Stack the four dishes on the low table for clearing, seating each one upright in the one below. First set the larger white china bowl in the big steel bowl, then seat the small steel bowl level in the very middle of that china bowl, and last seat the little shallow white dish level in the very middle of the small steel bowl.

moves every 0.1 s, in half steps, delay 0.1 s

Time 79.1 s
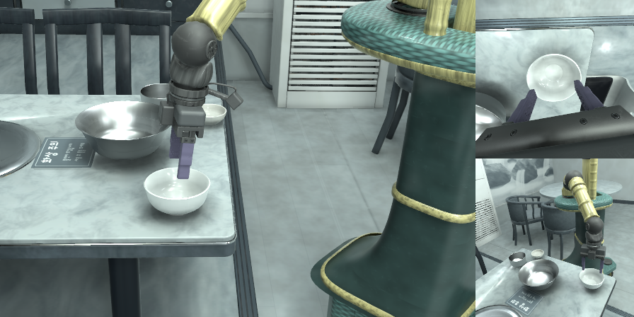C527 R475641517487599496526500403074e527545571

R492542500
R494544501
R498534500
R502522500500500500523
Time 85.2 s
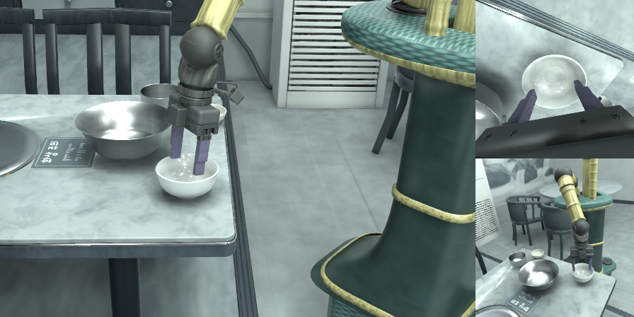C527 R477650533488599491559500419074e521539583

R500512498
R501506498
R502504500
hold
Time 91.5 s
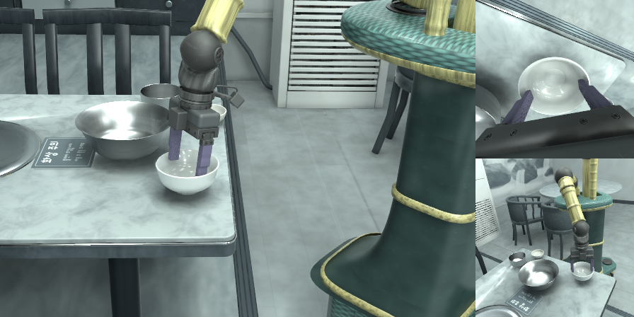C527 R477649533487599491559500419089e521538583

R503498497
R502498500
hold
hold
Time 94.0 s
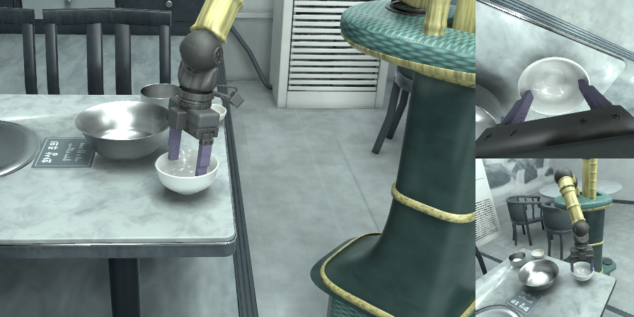C527 R477646532487599491559500419089e522535583

R471412535500512500500
R452416558500516500500
R443432571500518500500
R432454580500518500500
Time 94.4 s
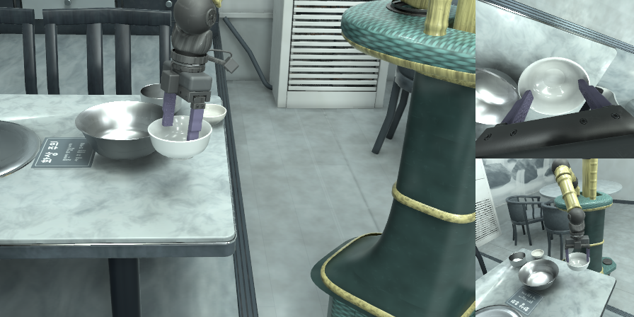C527 R471629541486599492551500414089e522524593

R427470585500516500500e479502558
R426484587500516500500e476514557
R428494587500518500500e477524551
R429504584500518500500
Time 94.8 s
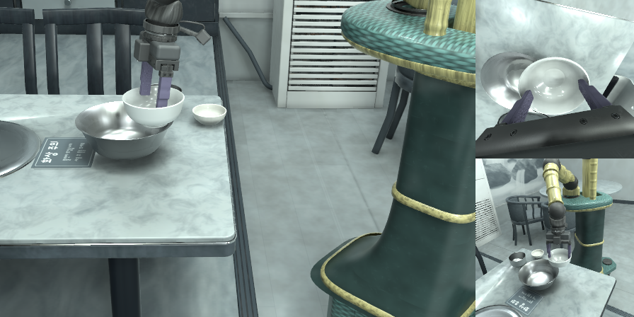C527 R455624559486599494540500408089e517527605

R432510578500516500500
R445514564500512502500
R465514545500508502500
R484506520
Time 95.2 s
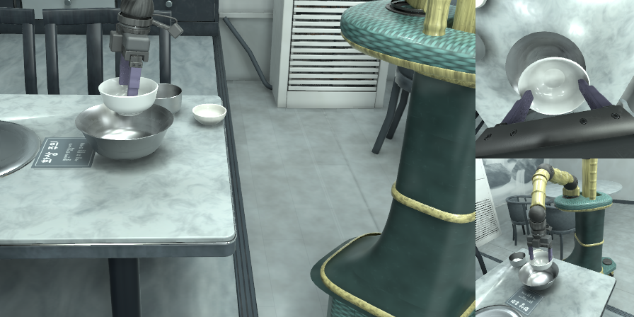C527 R442627575485599496530500405089e513535611

R495500505500502500500
R499498496
hold
hold
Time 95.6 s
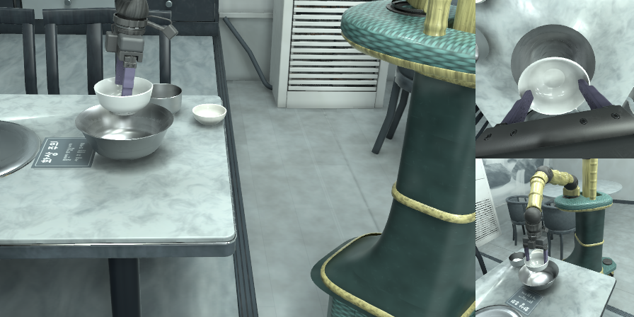C527 R441627577485599496528500404089e513536611

hold
hold
hold
hold
R500498502
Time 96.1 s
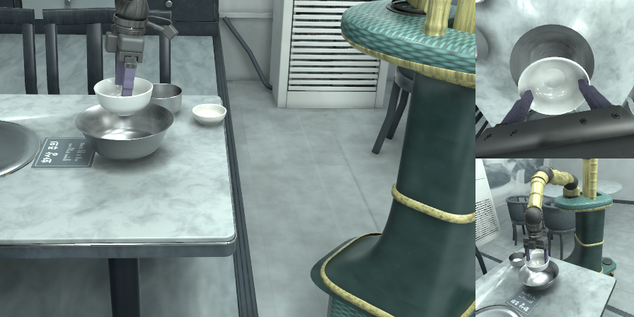C527 R441627576485599496528500404089e513536611

hold
hold
hold
hold
hold
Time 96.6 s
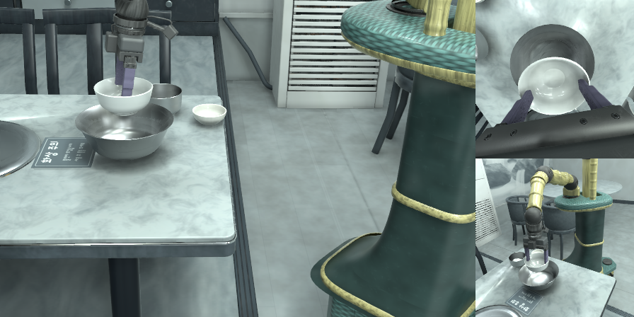C527 R441627576485599496528500404089e513536611

hold
hold
R500518500
R497542505
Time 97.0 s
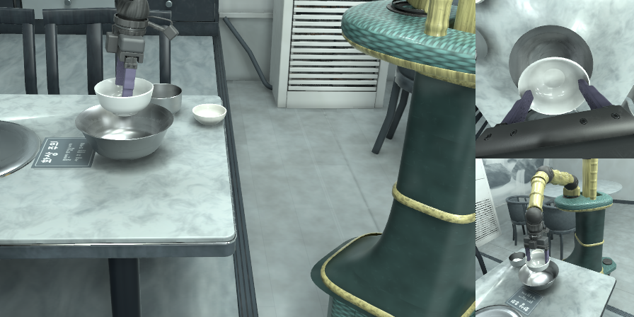C527 R441628576485599496528500404089e513537610

R497566505
R497574503
R499570502
R500556502
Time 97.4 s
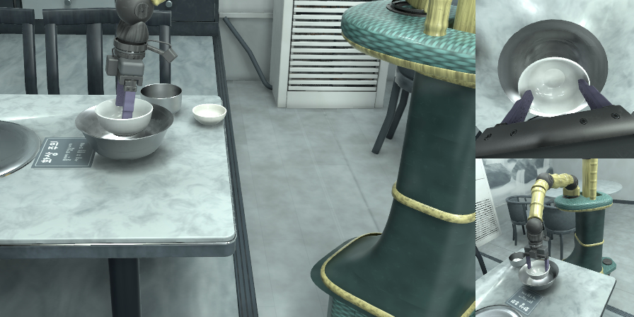C527 R440643577485599496528500404089e511547609

R502538500
R501526498
R500518498
R502512500
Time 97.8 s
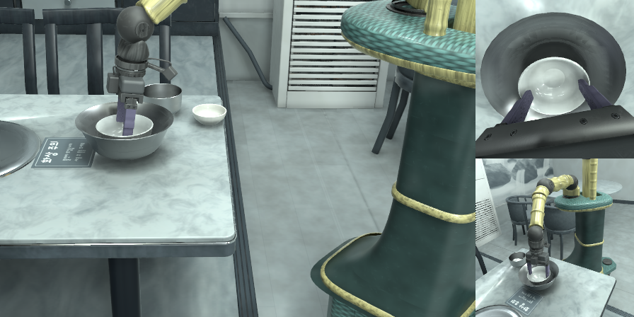C527 R440650577485599496528500404089e510552608

R502504500
hold
hold
R502502501
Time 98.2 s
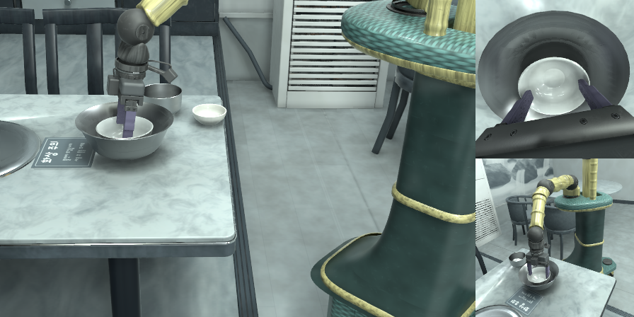C527 R440651577485599496528500404089e510553609

R502502500
hold
R501502498500500500490
R501502498500500500490
R501500498500500500490
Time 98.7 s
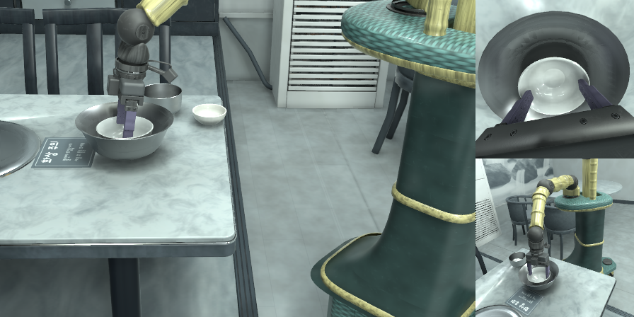C527 R440651577485599496528500404080e510553608

R500496500500500500481
R500490502
R501474504
R501456504
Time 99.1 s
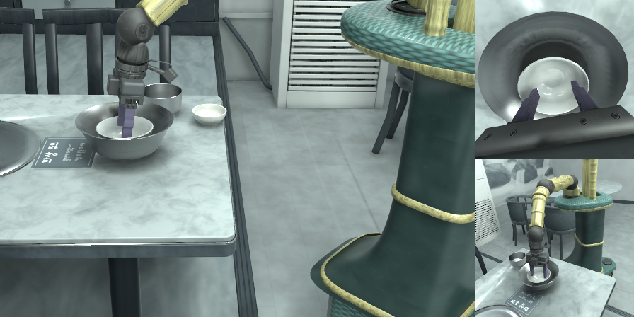C527 R440650577485599496528500404060e510551609

R508438525500504500500
R514434558500510500500
R517448590500516498500
R525468605500518498500
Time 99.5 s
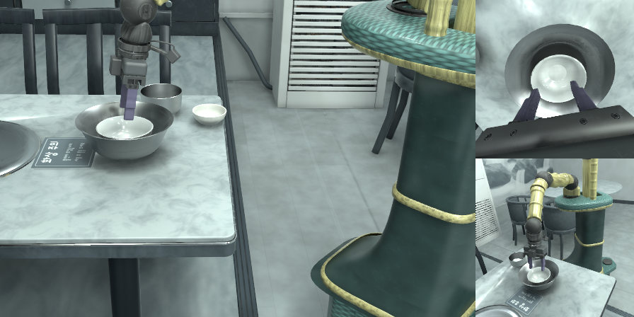C527 R442637584484599496524500403060e512536616

R528486609500520498500e513450571
R526496609500520500500e512462569
R528504609501518498500
R527510607501518498500
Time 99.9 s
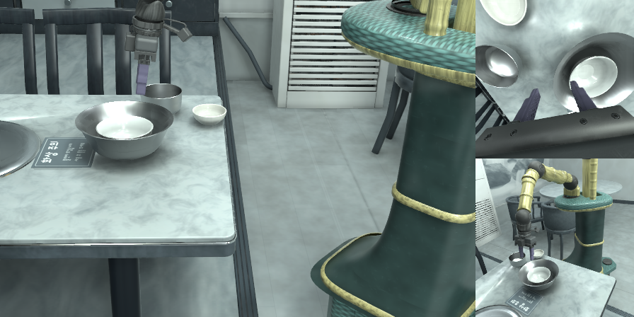C527 R448635608485599498510500400060e515527631

R526516603500518500500
R525520599500518500500
R520520577500514498500
R515516556501510498500
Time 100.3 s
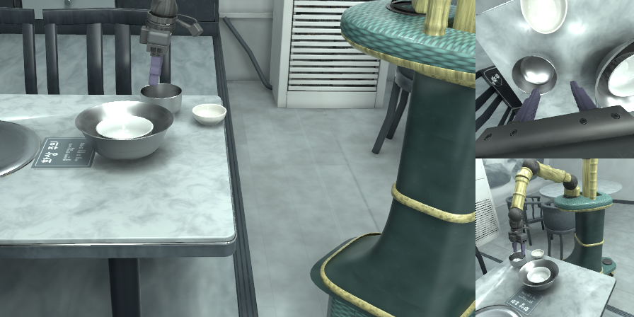C527 R453638627485599500498500400060e517525640

R506510527
R502504508
R500500498
hold
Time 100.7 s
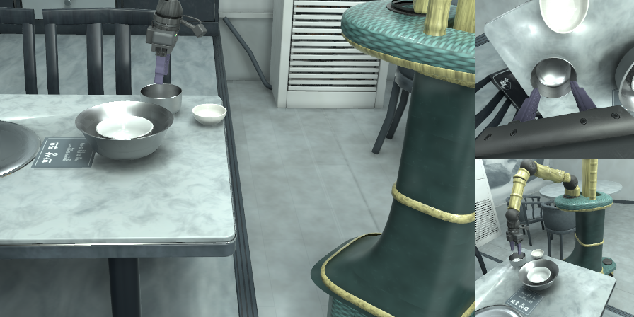C527 R455641635486599501494500400060e517526644

hold
hold
hold
R502498500
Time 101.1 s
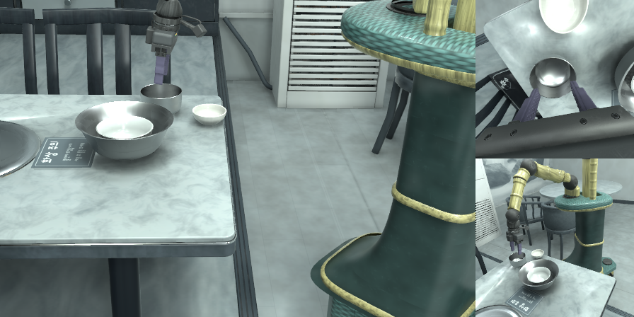C527 R455640635486599501494500400060e517526643

hold
hold
hold
hold
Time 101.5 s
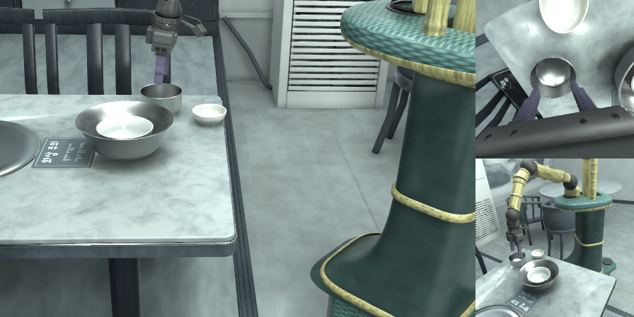C527 R455641635487599501494500400060e517526643

R500516502
R497536505
R496548509
R497544507
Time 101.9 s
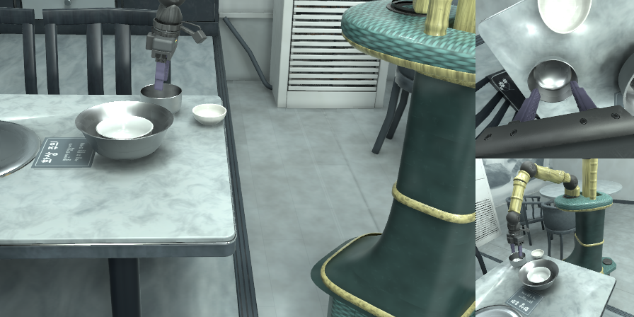C527 R455645635487599501494500400060e516529643

R499534504
R500522500499500502520
R500512498
R502506500500500500500
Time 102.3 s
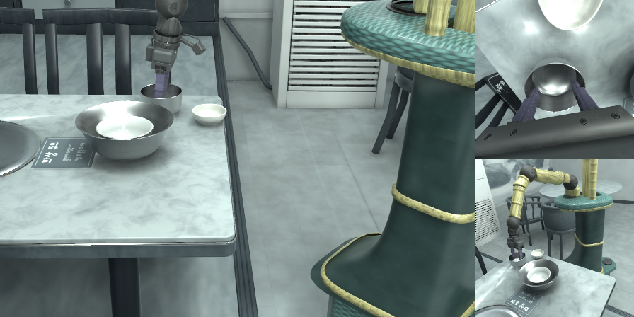C527 R454652636486599501494500400076e514535644

hold
R500500498
R499484496
R501460494
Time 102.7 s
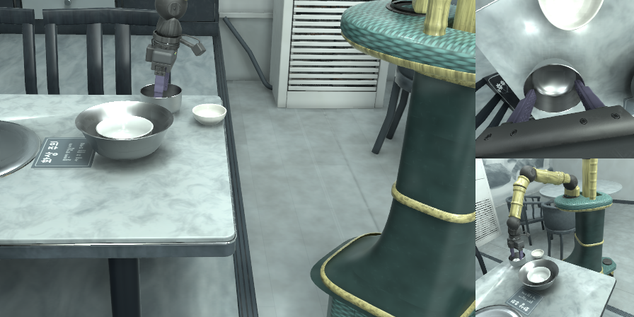C527 R454652636486599501494500400076e514535643

R498430482500496500500
R492414465500490500500
R487416444500486500500
R485426427500484500500
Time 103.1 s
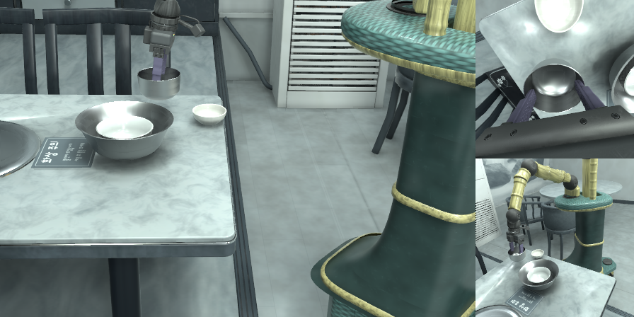C527 R453635629486599500500500400076e517524640

R482440416500484500500
R480456408500484500500
R477468401500484500500
R478480398500486500500e489520451
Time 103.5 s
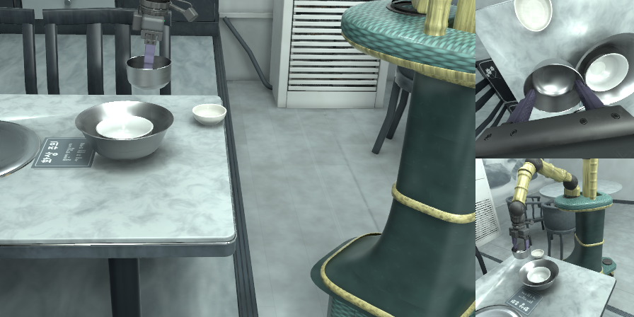C527 R448625610486599499512501401076e517522630

R478490398498486500500e487528452
R477498401498484500500e485536446
R477506401500484500500e484546440
R480514406500486500500
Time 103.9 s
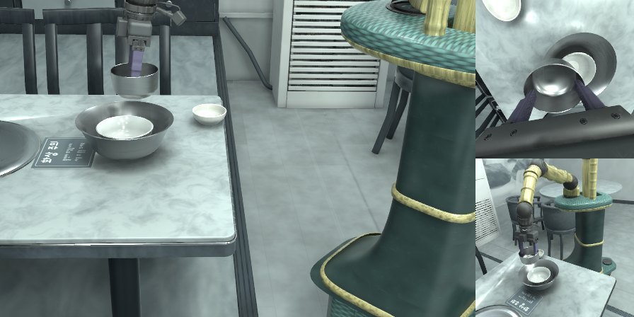C527 R443625588487599497523500403076e514529619

R488514423500490500500
R491512451500492500500
R492506481
hold
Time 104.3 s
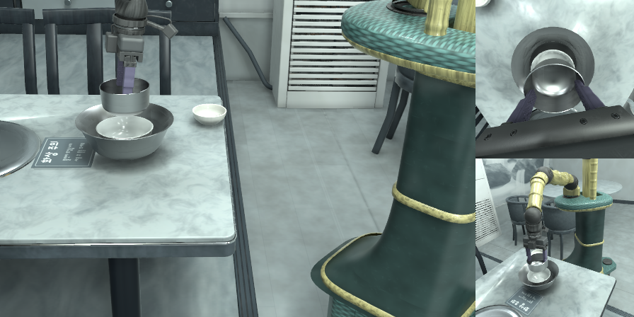C527 R441628576487599496529500404076e513537611

R500498502
hold
hold
hold
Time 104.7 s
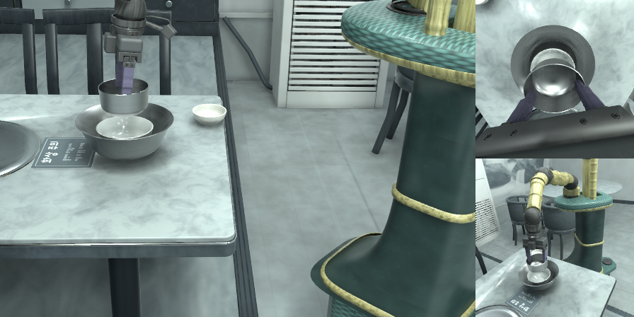C527 R441628577487599496529500404076e512537611

R500516500
R500538500
R500558500
R500562500
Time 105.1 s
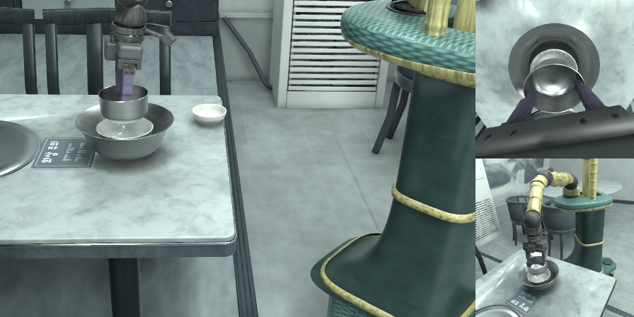C527 R440633577487599496528500404076e512540611

R500558500
R500546498
R501532498
R502522500
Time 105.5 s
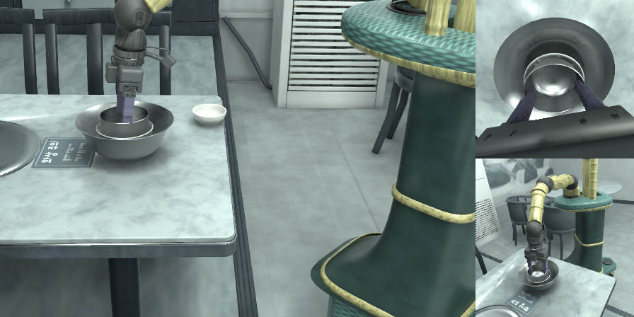C527 R440645577487599496529500404076e510549609

R500514502
R500508500
R500504500
hold
